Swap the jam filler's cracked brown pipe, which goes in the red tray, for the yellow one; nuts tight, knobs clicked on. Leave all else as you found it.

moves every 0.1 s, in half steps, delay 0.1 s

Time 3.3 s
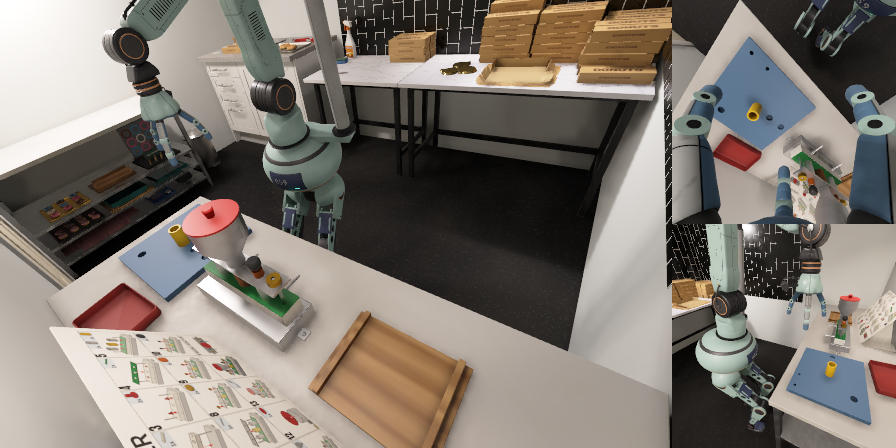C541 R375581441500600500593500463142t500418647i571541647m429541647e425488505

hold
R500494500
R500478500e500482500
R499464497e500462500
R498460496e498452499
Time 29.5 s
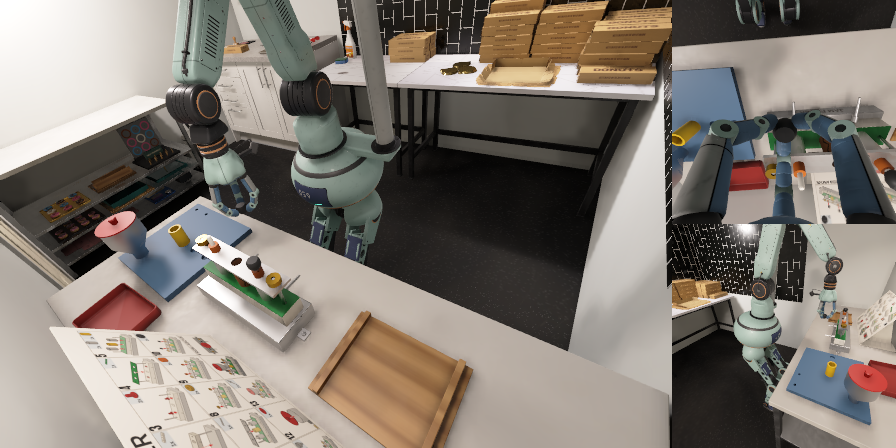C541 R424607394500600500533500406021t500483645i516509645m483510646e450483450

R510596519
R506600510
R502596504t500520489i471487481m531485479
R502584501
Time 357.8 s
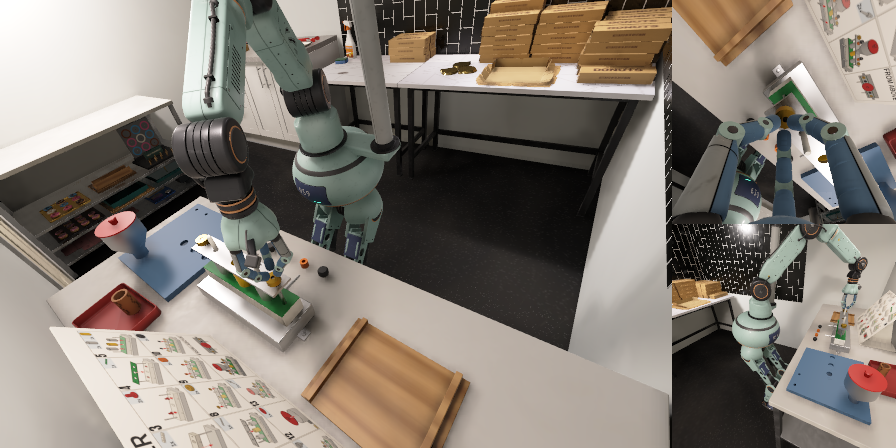C541 R451603339500600500401500512010t500487646i511506646m489507647e454503416

R500502500501380498500
R500502500501380498500
R500500500500382500500
R500500500500382500500
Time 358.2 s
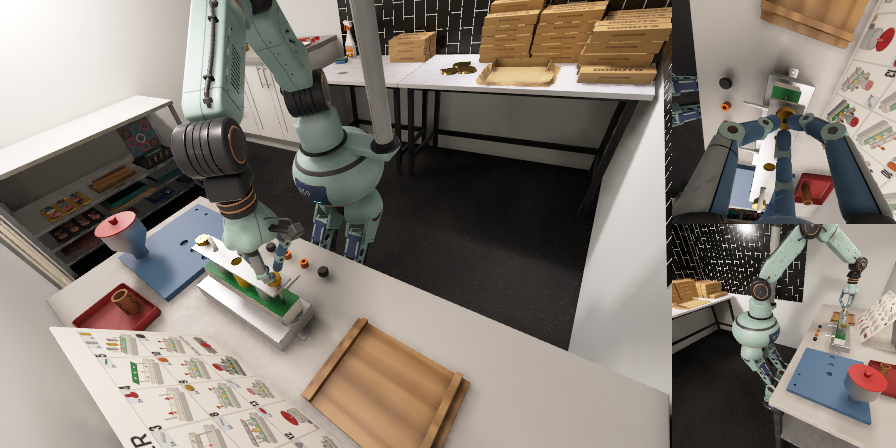C541 R451604339500600500429500430010t500487646i511506646m489507647e454503416

R500500500500380500500
R500500500500382500500
R500500500500378500500
R500500500500380500500
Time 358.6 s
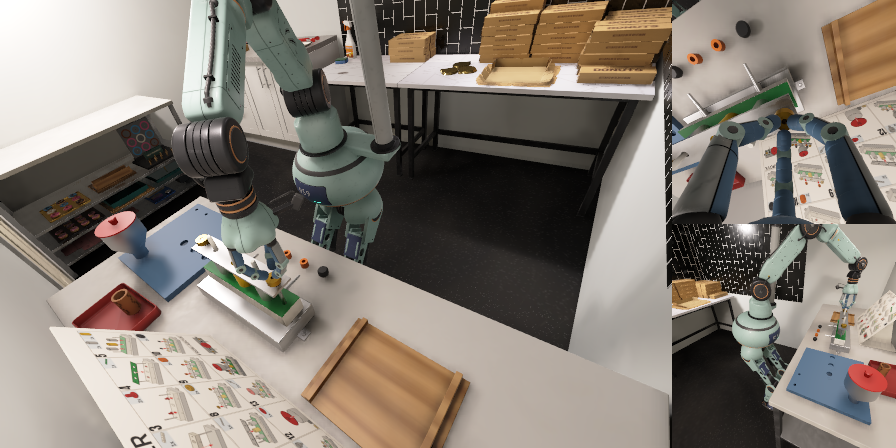C541 R451604339500600500510500400010t500487646i511506646m489507647e454503416

R500500500500382500500
R500500500500380500500
R500500500500380500500
R500500500500380500500
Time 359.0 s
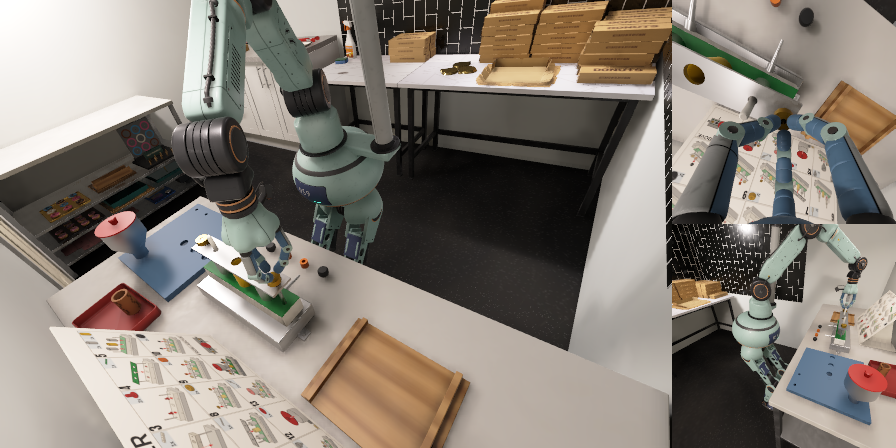C541 R451603339500600500584500446010t500487646i511506646m489507647e454503416

R500500500500382500500
R500500500500380500500
R500500500500380500500
R500502500500390500500
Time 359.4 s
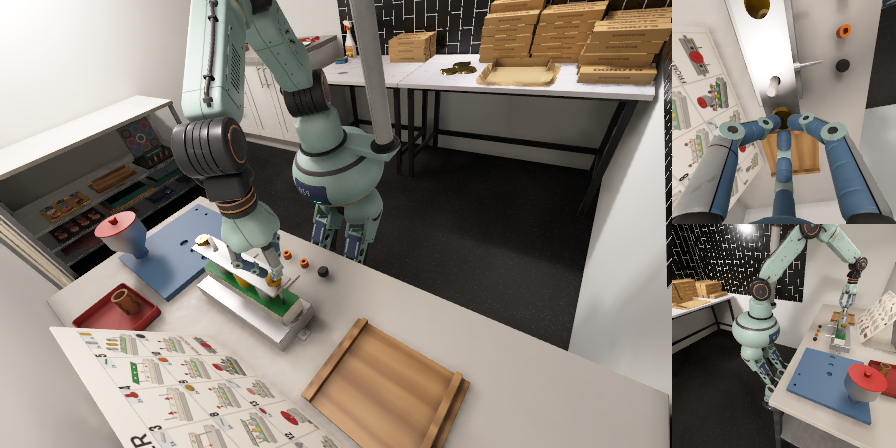C541 R451603339500600500594500533010t500487646i511506646m489507647e454503416

R500514500500428500500
R500524500500482500500
R500518500500546500500
R500514500500596500500
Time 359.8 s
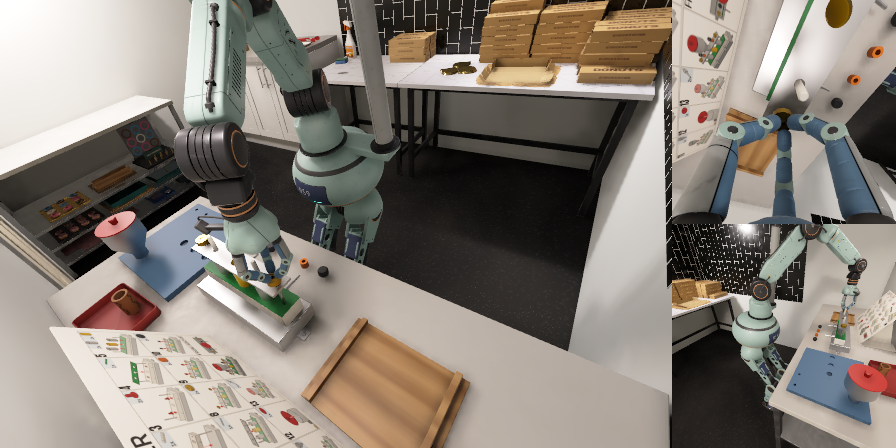C541 R451605339500600500566500575010t500487646i511506646m489507646e454503415

R500514500502616501500
R499514502502622501500t500500501
R499514502502624501500i500500501m499500501
R499514502503624499500
